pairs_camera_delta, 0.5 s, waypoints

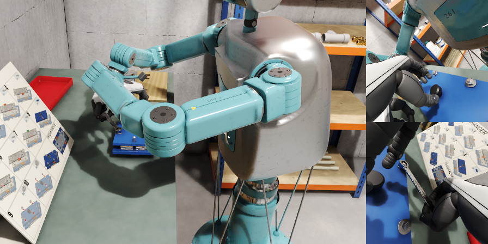R -255 -5 1202, -5 87 49, -62 36 -70, 0, tips 18 40 106, 19 50 107, 7 45 63. L -145 -33 1147, 7 74 66, -48 61 -63, 40, tips 15 -19 125, 24 -74 125, 6 -74 126. Base. Camera 635, 5 -87 -49

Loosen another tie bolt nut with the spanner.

R: position x=+0 y=+0 z=+0 grip=+1 thumb thumb_x=+1 thumb_y=+7 thumb_z=-4 index index_x=+1 index_y=-6 index_z=-4 middle middle_x=+0 middle_y=+0 middle_z=+1 | L: position x=-1 y=+17 z=+11 rotation rx=+0.6 ry=-0.1 rz=-0.2 grip=-1 thumb thumb_x=+0 thumb_y=+0 thumb_z=+0 middle middle_x=+0 middle_y=+1 middle_z=+0 | base forward=+0 left=+0 turn_left=+0.0
